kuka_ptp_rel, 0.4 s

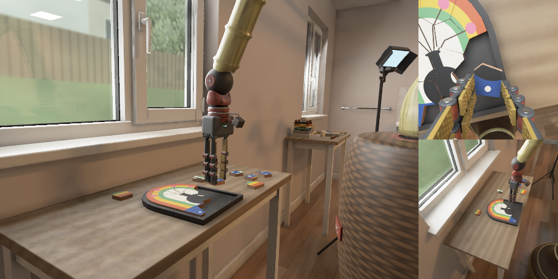R joints 25 23 37 93 0 26 3, 514 -224 73, 0 -1 -100, -46 -89 0, 39. Torso joints 314. Camera 296 576 289, 29 -95 -13, -96 -30 2

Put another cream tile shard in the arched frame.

PTP_REL {A1 -6.41, A2 -3.37, A3 2.76, A4 5.26, A5 -0.02, A6 -4.43, A7 -10.51}
GRIP(33.6)
